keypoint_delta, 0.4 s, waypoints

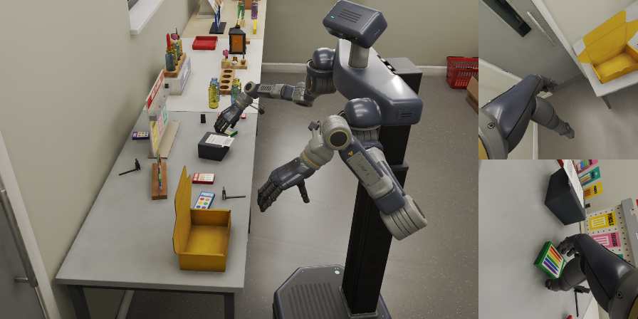R -70 1156 2036, -33 91 26, -64 0 -77, 70, tips 15 4 125, 21 89 125, 4 90 125, -12 90 122, -28 92 108. L 113 772 984, 0 100 0, 100 0 10, 96, tips 15 12 123, 21 -106 124, 4 -106 125, -13 -107 122, -28 -104 102. Base. Camera 1172, 0 55 84, 100 1 0

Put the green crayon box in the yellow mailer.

R500501500486499482515500518t500511500i500488500m500488500r500488500l500487500 L500500500500500500500500500 B500500500
